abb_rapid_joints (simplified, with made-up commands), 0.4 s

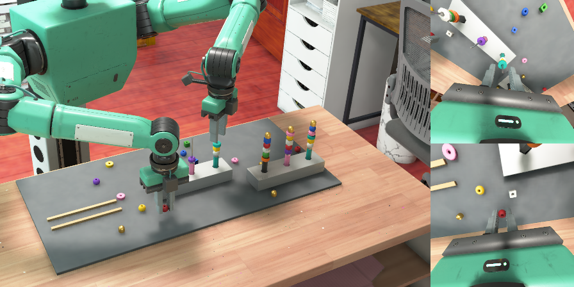R joints 102 32 -107 82 -78 81 -115, 681 -185 48, 0 1 -100, 29 96 1, 17. L joints 114 16 -109 80 -65 83 -105, 640 35 151, -1 0 -100, -28 96 0, 32. Torso joints 675. Camera 1613 -985 1035, -58 60 -54, 70 71 4
T_ROB_R: MoveAbsJ [101.9,31.7,-106.8,81.9,-78.2,81.0,-115.2], v10, fine, tool0;
T_ROB_R: g_MoveTo 17.4;
T_ROB_L: MoveAbsJ [114.0,16.1,-108.6,80.2,-64.8,83.2,-105.0], v10, fine, tool0;
T_ROB_L: g_MoveTo 32.2;
Set_torso [675.2];

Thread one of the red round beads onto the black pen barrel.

T_ROB_R: MoveAbsJ [108.5,30.8,-104.5,86.4,-73.9,86.4,-105.4], v300, fine, tool0;
T_ROB_R: g_MoveTo 15.0;
T_ROB_L: MoveAbsJ [117.2,21.5,-108.5,83.0,-63.8,85.8,-103.2], v150, fine, tool0;
T_ROB_L: g_MoveTo 35.2;
